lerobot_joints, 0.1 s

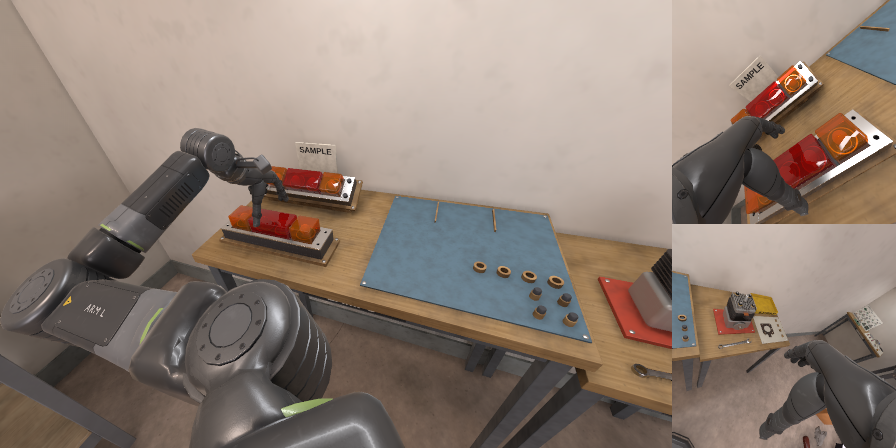R joints 122 26 -70 102 -95 107 -106, 431 -57 338, 0 0 -100, 100 0 0, 96, tips 15 -12 123, 21 106 124, 4 106 125, -13 107 122, -28 104 102. L joints 109 143 -80 108 79 -74 9, 90 687 109, 0 0 -100, -70 -72 0, 96, tips 15 12 123, 24 -106 124, 7 -106 125, -10 -40 67, -21 -38 60. Torso joints 246. Base. Head 69 36. Camera 62 84 484, 25 76 -61, 93 -36 -7
{"right_j1.pos": 122.3, "right_j2.pos": 25.6, "right_j3.pos": -70.5, "right_j4.pos": 101.7, "right_j5.pos": -95.4, "right_j6.pos": 106.8, "right_j7.pos": -106.1, "right_grip.pos": 100, "right_thumb_x.pos": 14.9, "right_thumb_y.pos": -12.0, "right_thumb_z.pos": 123.1, "right_index_x.pos": 21.1, "right_index_y.pos": 105.6, "right_index_z.pos": 124.2, "right_middle_x.pos": 4.0, "right_middle_y.pos": 106.3, "right_middle_z.pos": 125.3, "right_ring_x.pos": -12.5, "right_ring_y.pos": 106.7, "right_ring_z.pos": 121.6, "right_little_x.pos": -28.1, "right_little_y.pos": 104.3, "right_little_z.pos": 102.2, "left_j1.pos": 108.6, "left_j2.pos": 142.9, "left_j3.pos": -80.3, "left_j4.pos": 108.4, "left_j5.pos": 79.1, "left_j6.pos": -74.1, "left_j7.pos": 9.1, "left_grip.pos": 100, "left_thumb_x.pos": 14.6, "left_thumb_y.pos": 11.9, "left_thumb_z.pos": 123.1, "left_index_x.pos": 23.8, "left_index_y.pos": -105.5, "left_index_z.pos": 124.4, "left_middle_x.pos": 6.6, "left_middle_y.pos": -106.4, "left_middle_z.pos": 125.4, "left_ring_x.pos": -9.9, "left_ring_y.pos": -40.0, "left_ring_z.pos": 66.6, "left_little_x.pos": -21.4, "left_little_y.pos": -38.4, "left_little_z.pos": 60.0, "t1.pos": 246.1, "forward.pos": 0.0, "left.pos": 0.0, "turn_left.pos": 0.0, "pan.pos": 68.8, "tilt.pos": 35.6}

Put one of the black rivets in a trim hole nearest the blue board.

{"right_j1.pos": 122.2, "right_j2.pos": 25.6, "right_j3.pos": -70.5, "right_j4.pos": 101.7, "right_j5.pos": -95.4, "right_j6.pos": 106.8, "right_j7.pos": -106.1, "right_grip.pos": 100, "right_thumb_x.pos": 14.9, "right_thumb_y.pos": -12.0, "right_thumb_z.pos": 123.1, "right_index_x.pos": 21.1, "right_index_y.pos": 105.6, "right_index_z.pos": 124.2, "right_middle_x.pos": 3.9, "right_middle_y.pos": 106.3, "right_middle_z.pos": 125.3, "right_ring_x.pos": -12.6, "right_ring_y.pos": 106.7, "right_ring_z.pos": 121.6, "right_little_x.pos": -28.2, "right_little_y.pos": 104.3, "right_little_z.pos": 102.2, "left_j1.pos": 107.6, "left_j2.pos": 141.4, "left_j3.pos": -80.4, "left_j4.pos": 114.4, "left_j5.pos": 77.4, "left_j6.pos": -74.8, "left_j7.pos": 16.7, "left_grip.pos": 95, "left_thumb_x.pos": 14.6, "left_thumb_y.pos": 3.9, "left_thumb_z.pos": 124.1, "left_index_x.pos": 23.8, "left_index_y.pos": -97.5, "left_index_z.pos": 125.4, "left_middle_x.pos": 6.6, "left_middle_y.pos": -97.9, "left_middle_z.pos": 125.4, "left_ring_x.pos": -9.9, "left_ring_y.pos": -40.1, "left_ring_z.pos": 66.4, "left_little_x.pos": -21.5, "left_little_y.pos": -38.3, "left_little_z.pos": 60.2, "t1.pos": 246.1, "forward.pos": 0.0, "left.pos": 0.0, "turn_left.pos": 0.0, "pan.pos": 68.8, "tilt.pos": 35.6}
